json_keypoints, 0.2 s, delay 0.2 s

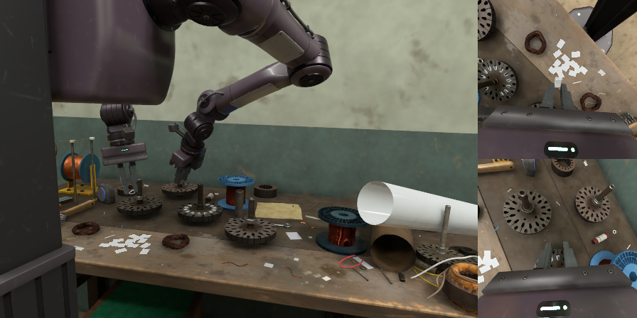R 469 75 889, 29 46 -84, 96 -18 23, 22. L 287 120 893, -4 -21 -98, -76 64 -11, 12. Base. Camera -345 -435 1123, 92 35 -17, 36 -93 3
{"right": {"points": [435.0, 19.9, 990.1, 449.5, 78.9, 884.6, 489.2, 71.5, 894.1]}, "left": {"points": [292.2, 146.2, 1010.1, 275.3, 130.6, 891.3, 299.7, 110.2, 894.8]}, "base": [0.0, 0.0, 0.000]}

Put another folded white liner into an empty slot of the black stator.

{"right": {"points": [366.2, -32.1, 986.7, 396.1, 53.6, 905.5, 434.0, 42.2, 918.0]}, "left": {"points": [389.9, 153.9, 1018.2, 368.1, 112.4, 906.7, 393.9, 97.3, 911.4]}}
